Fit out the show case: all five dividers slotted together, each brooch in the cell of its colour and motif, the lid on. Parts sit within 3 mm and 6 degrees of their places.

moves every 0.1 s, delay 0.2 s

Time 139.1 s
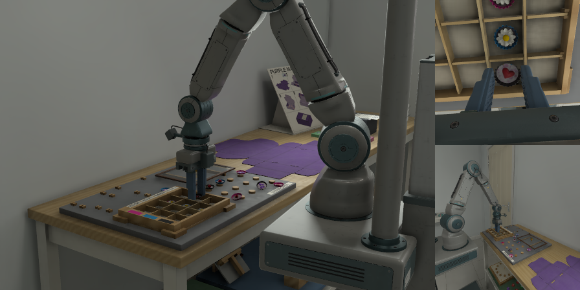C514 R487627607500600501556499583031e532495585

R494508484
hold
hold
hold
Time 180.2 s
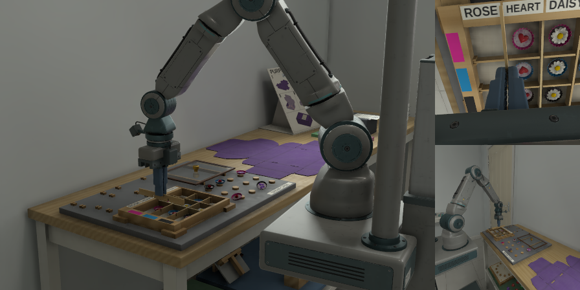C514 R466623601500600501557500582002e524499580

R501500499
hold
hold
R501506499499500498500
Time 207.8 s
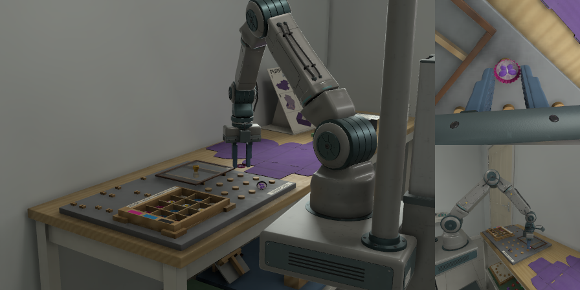C514 R520629690500600501598500520031e534511625

R471500458
R468500454500501500500
R466500452
R466500452500501500500
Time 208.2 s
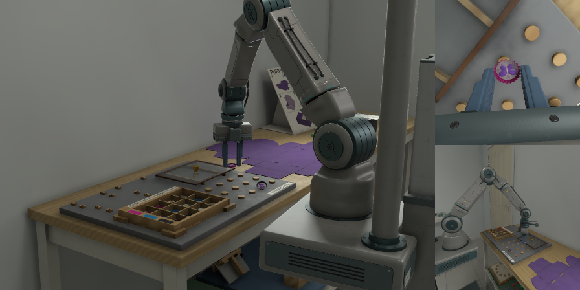C514 R511627678500600500598500519031e531507616

R467500453499501500500
R467500453
R467500452499501500500
R467500453500501500500e488498470
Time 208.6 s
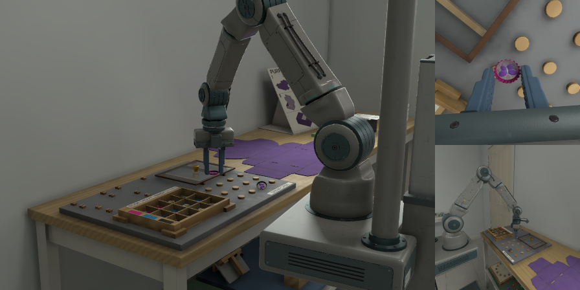C514 R497627658500600500598500518031e527503605

R469500457500501500500
R473501463
R481505473
R487508482
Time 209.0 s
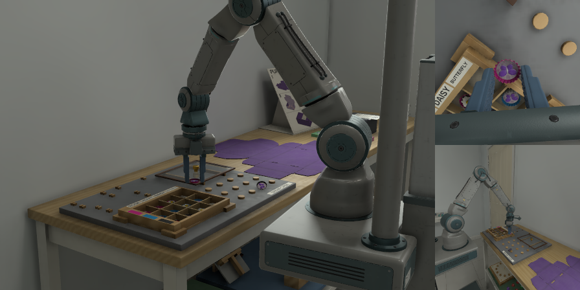C514 R483627639500600500599500516031e522502593

R494507491
hold
R500500500
hold
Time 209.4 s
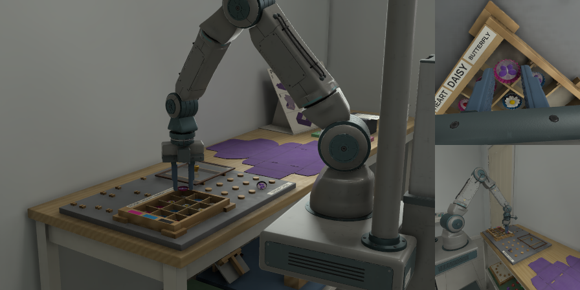C514 R477629630500600500599500516031e519504589

R500500500500501500500
R501503501
R501506502501500500500
R501508502
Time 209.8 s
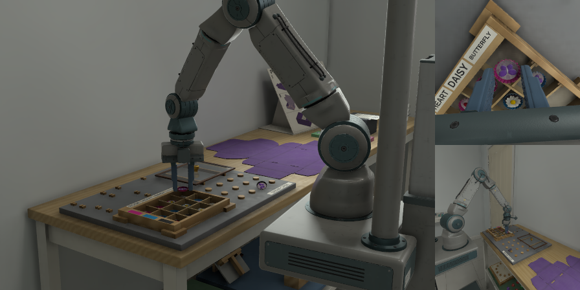C514 R477629630500600500599500516031e519504589

R500506500500500500510
R500503500500500500503
R500501500500500500497
hold
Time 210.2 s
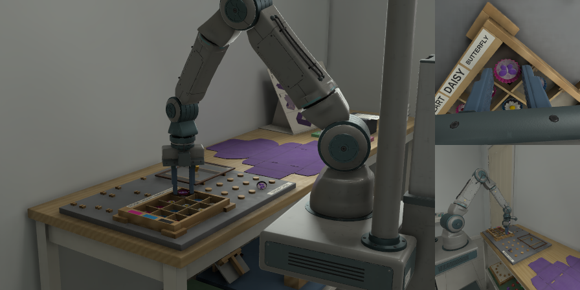C514 R478632631500600500599500515040e518505590

hold
R500499500500500500497
hold
R500500500
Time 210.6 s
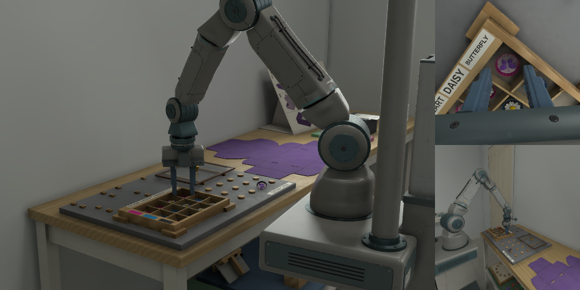C514 R478632631500600500599500515037e518505590

hold
hold
R500493500
R501487501500500500505
R507486504501501501500
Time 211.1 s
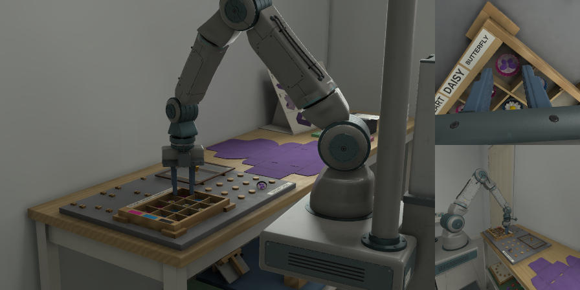C514 R478632631500600500599500515034e518505590

R516491508502503501500
R528495514504505500500
R537498519505506500500
R545500523506507500500
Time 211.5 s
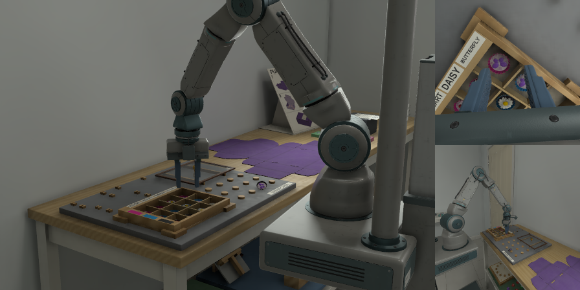C514 R482627633499600502599500513039e522502589

R550501525507508500500
R552500526507509499500
R553500526507509499500
R553500527507509499500
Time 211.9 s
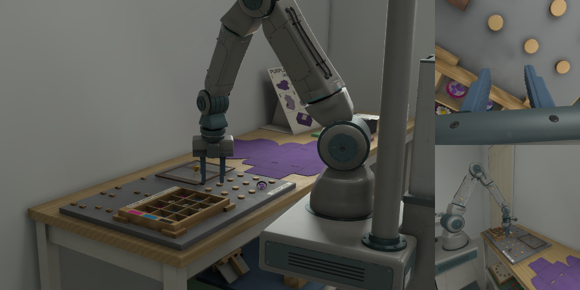C514 R500627643500599511600500503039e528498590

R552500526507508499500
R547499523507507499500
R541499520506507499500
R531500515504505499500
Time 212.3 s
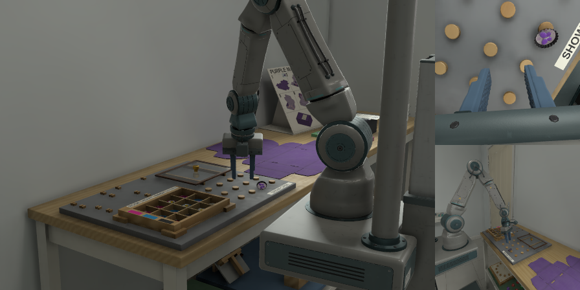C514 R522627653503598521600499491039e534496594

R520500511503504499500
R510500505
hold
hold
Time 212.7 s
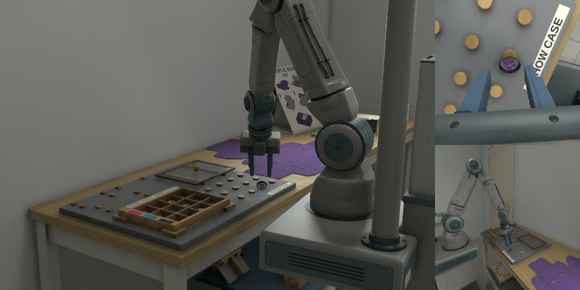C514 R533626659505597526599499484039e538495597

hold
R500508502504496499500
R501516504507493498497
R501519505505494498500
R501516506
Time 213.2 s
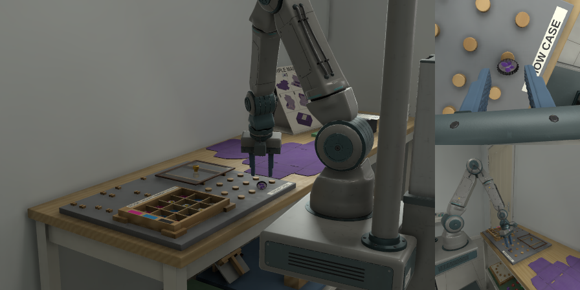C514 R533627659505596528599499485039e537495597

R501512505
R501508503500500500497
R500504501500500501496
hold
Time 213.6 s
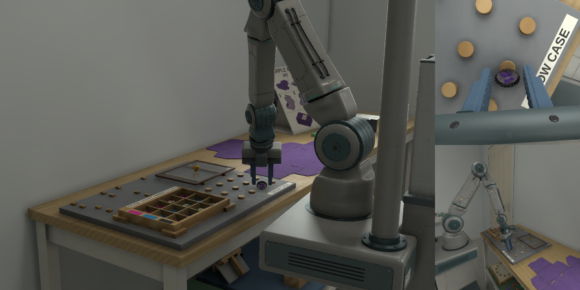C514 R534634661505595532600498490036e533499604

R500500500500500500497
hold
hold
R500498500
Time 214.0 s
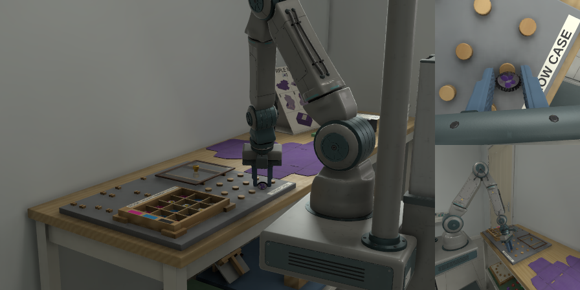C514 R534635662505595532600498490030e534500605

R500489496
R498479492
R496475490500496500500
R492479490498490500500
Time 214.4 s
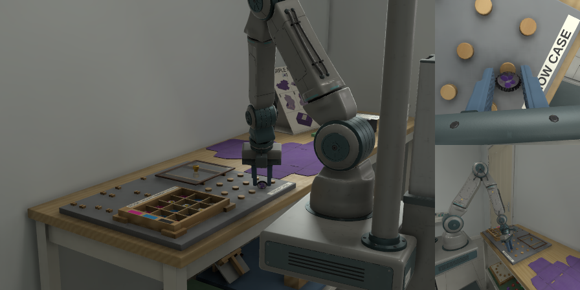C514 R534634661505595532600498490030e534499603

R488488487497483500500
R484495483496478500500
R480500478495473500500
R477500476494470499500
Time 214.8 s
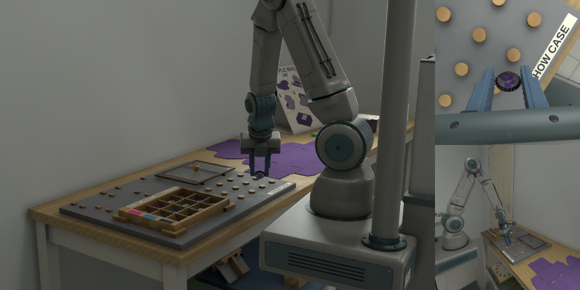C514 R531625657501595531600498503030e540493595

R477500475494469498500
R477500474495468498500
R477500474495468498500
R478500474495468497500
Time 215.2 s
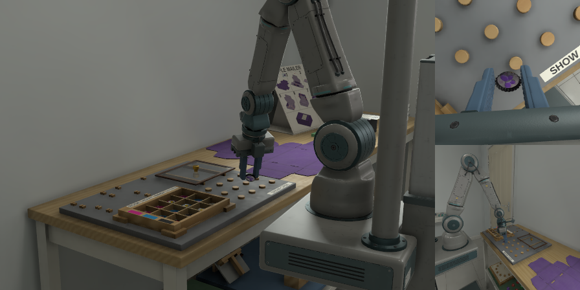C514 R522625647492597522591498542030e548491596

R478500474495469496500
R478500475496469496500
R479501475496469496500
R480501475497469495500
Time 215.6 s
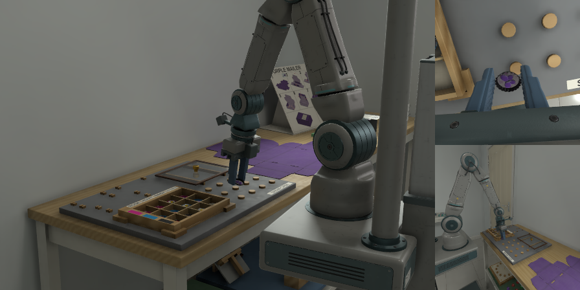C514 R513625637489599511563499578030e550491597

R480500475498469494500
R480500476498469495500
R482500478498472495500
R485501482499476496500
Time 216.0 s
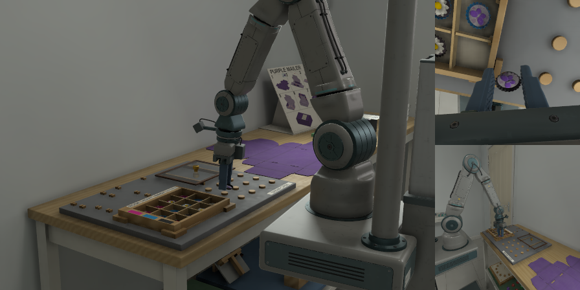C514 R504626626493600503523499597030e547492597

R488505486500482497500
R492509491500488498500
R496508496500494499500
hold
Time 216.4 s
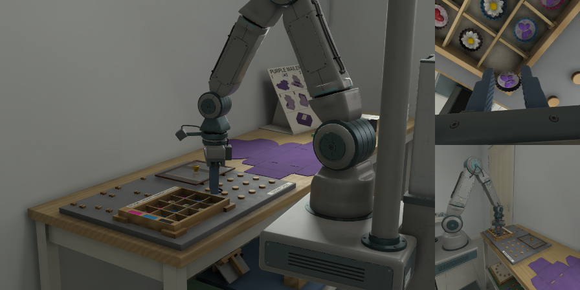C514 R498626618499600500489500599030e542493597

hold
R500500500500500500500
hold
R498505499
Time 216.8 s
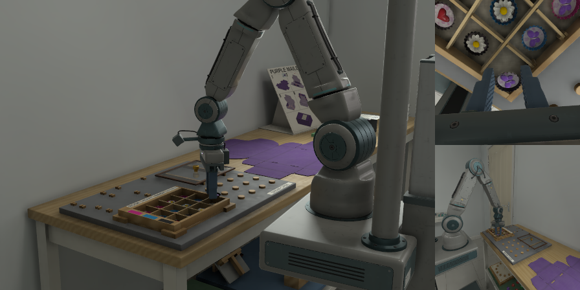C514 R497628617500600500483500599030e540494598

R497509499
R497509499
R499506500500500500504
hold
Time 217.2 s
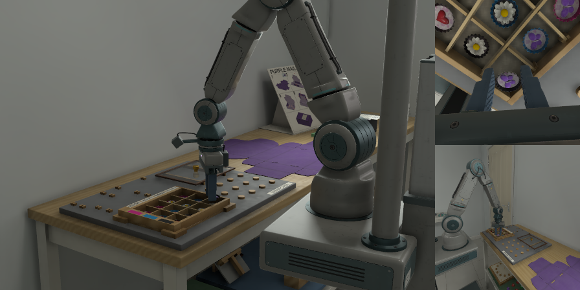C514 R496630617500600500483500599030e538495599

hold
hold
hold
hold
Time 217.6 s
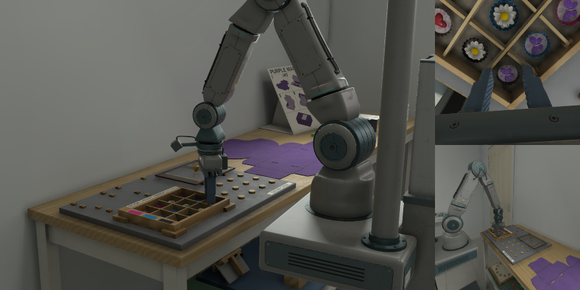C514 R496632617500600500483500599034e537496600

R500493500
R500487501
R499485508500497500500
R497489517500494500500
R495494531500491500500
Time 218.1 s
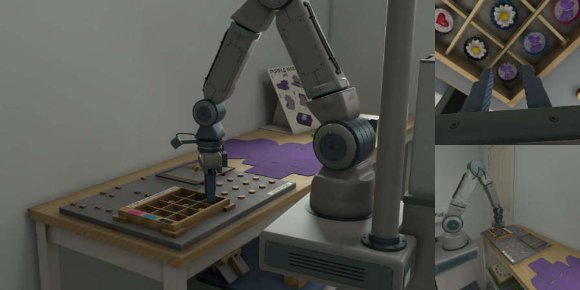C514 R496629617500600500483500599034e539495598

R493497542500488500500
R492496552500485500500
R491494556500483500500
R491492559500482500500
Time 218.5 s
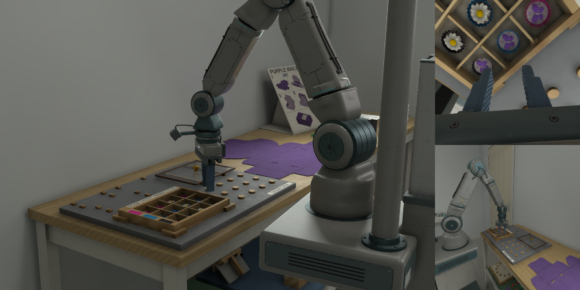C514 R494626628500600500471500596034e540496603

R491491559500482500500
R490491559500482500500
R490491559500482500500
R490492559500482500500
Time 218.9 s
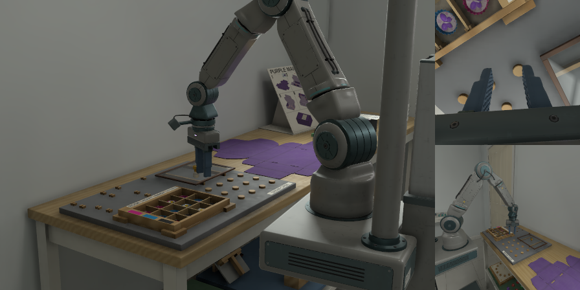C514 R490623652500600500449500586034e541501616

R491492558500482501500
R492492553500484501500
R493493546501486500500
R494495534501490500500
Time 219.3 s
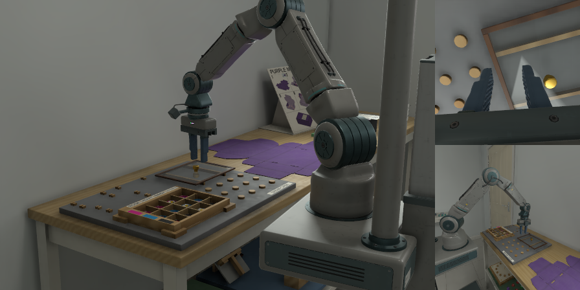C514 R486620676500600499429501570034e541510629

R496497522501493500500
R498498511
R499499504500499500500
hold
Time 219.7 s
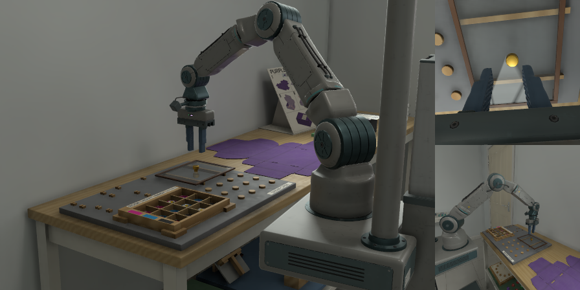C514 R484618691500600500419500558034e541517637

hold
R500511500
R499521500500500501500
R499527500
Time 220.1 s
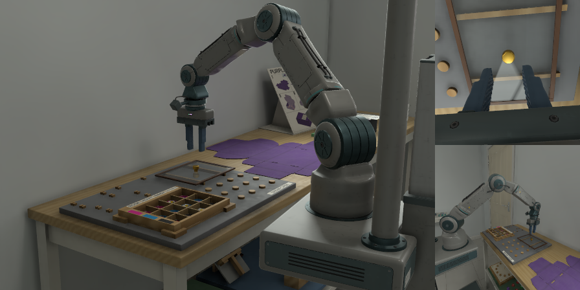C514 R484617692500600500418500557034e540518637

R500524501501500501497
R500521500
R500518500500500500497
R500513500
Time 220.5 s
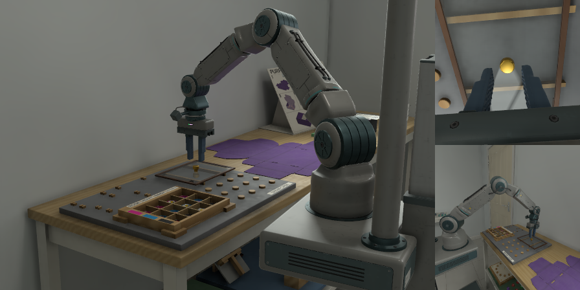C514 R484627692499600500418500557031e539522640

R500509500500500500497
R500504500
R500501500500500500497
hold
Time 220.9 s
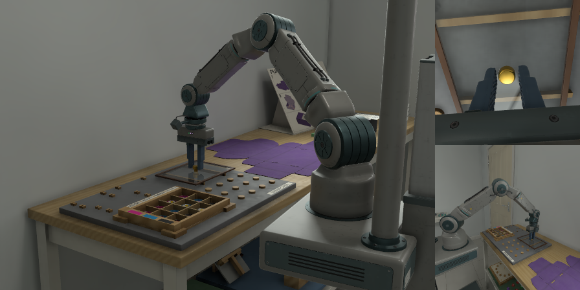C514 R484633692499600500418500557025e538524642

R500500500500500500497
hold
R500500500500500500497
hold
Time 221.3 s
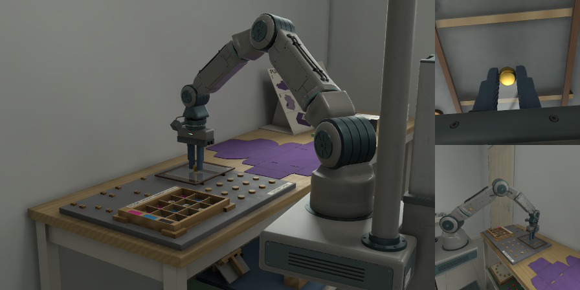C514 R484633692499600500418500557020e538524642

R500498500
R500490500
R500480498
R500475491
R499477480
R497479466
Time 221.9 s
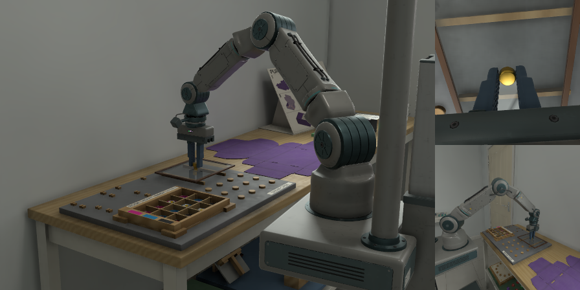C514 R484629692499600500418500557019e538523641

R495481453
R495485442
R494491437
R495496435500500499500
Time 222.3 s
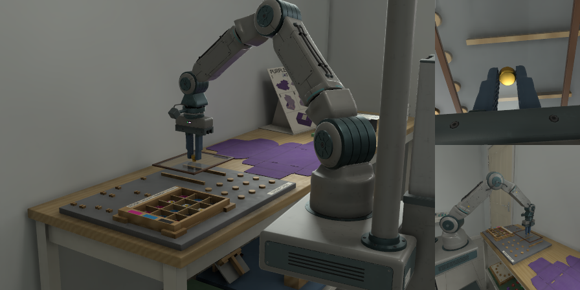C514 R483621680499600500418499557019e540513632

R495499435
R495500435
R495499435
R494499435
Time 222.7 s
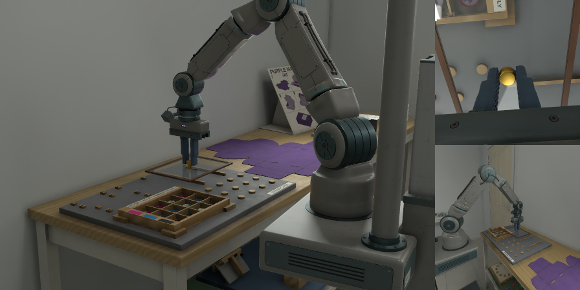C514 R480618653500600500418500557019e540503619

R494499436
R495500442
R496500450
R497500462
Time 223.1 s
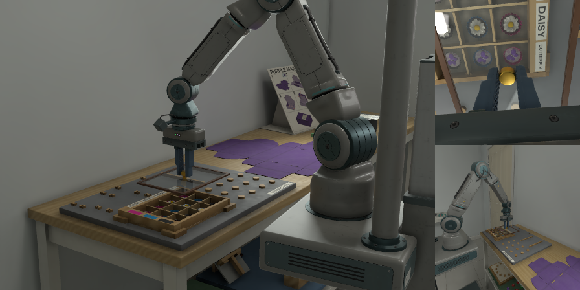C514 R478618627500600500418500557019e539498606

R498499475
R499499488
hold
hold
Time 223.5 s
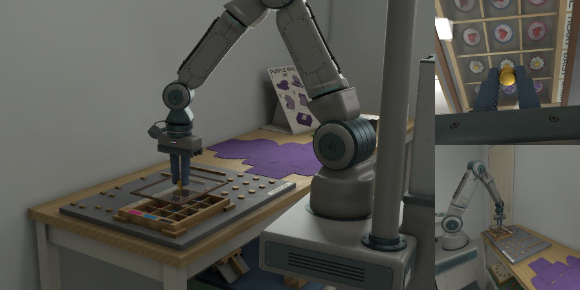C514 R477618610500600500418500557019e538496599

hold
R500509499
R500519499
R500522499
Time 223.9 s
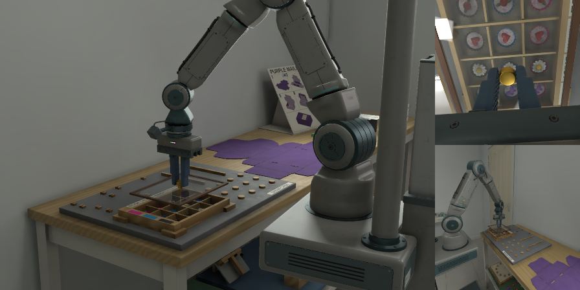C514 R477618609500600500418500557019e537496599

R500517500
R500510500500500501500
R501506500
R500502501
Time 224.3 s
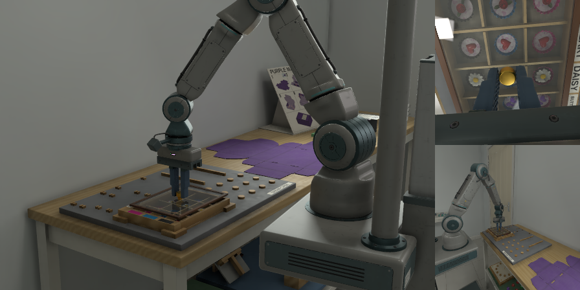C514 R476627609500600500418500557019e533499601

R500501501
R499500502
R500500502
R500500501
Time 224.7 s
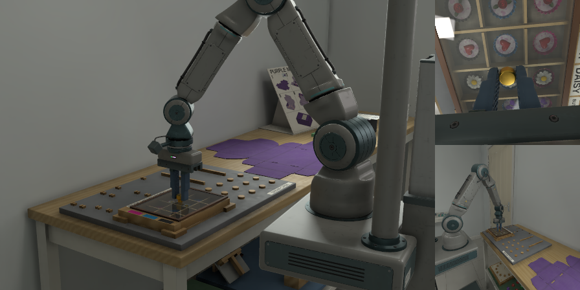C514 R476628609499600500418500557019e532500602

R500501499
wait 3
R500501500500500500511
hold
hold
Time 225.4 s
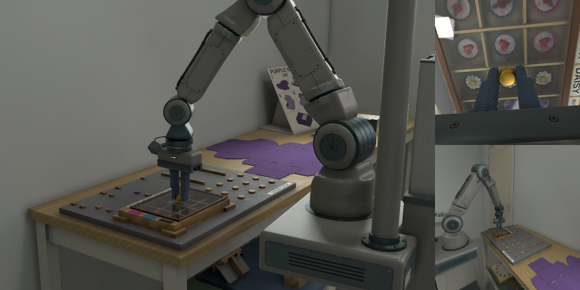C514 R476628609499600500418500557019e531500602

hold
R501495500
R501486499
R502480501500500500540
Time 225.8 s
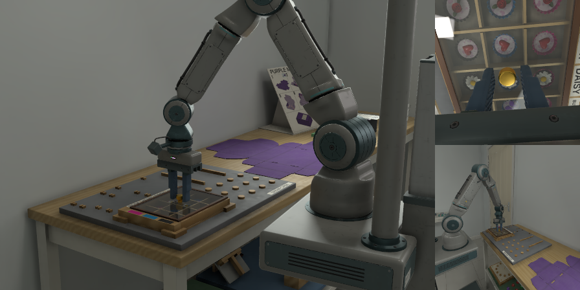C514 R476628609499600500418500557030e531500602

R503480505500500500540
R506479509500500500520
R509472513
R513464517
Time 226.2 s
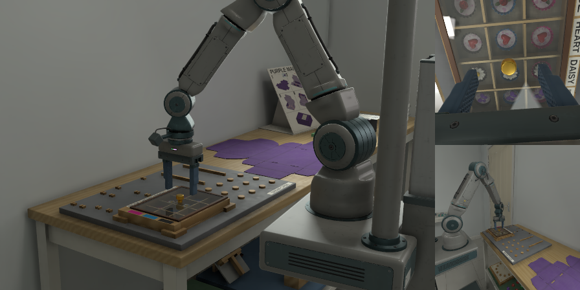C514 R477622610499600500418499557070e536497601

R515458520
R514458520
R513461519
R510469515
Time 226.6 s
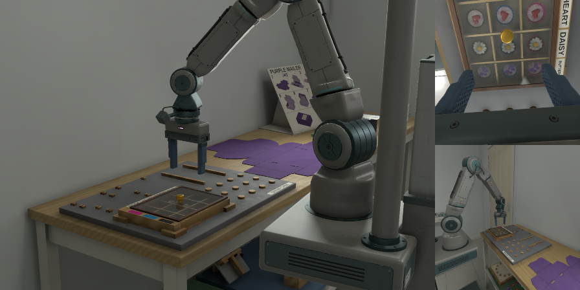C514 R482608616499600500418499557080e547492597

R507478511
R504488506
R502495502
hold
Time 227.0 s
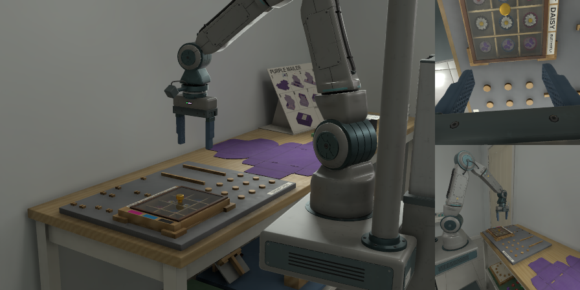C514 R486595623499600500418499557080e555488592

R500500500
hold
hold
hold
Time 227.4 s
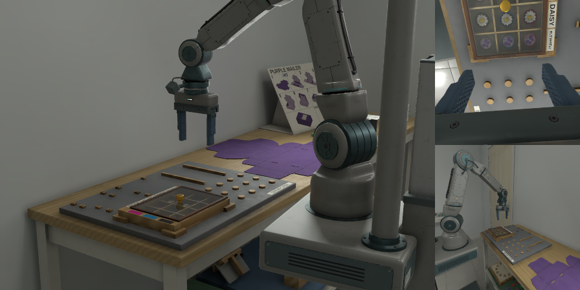C514 R487593623499600500418499557080e556488591

hold
hold
hold
hold
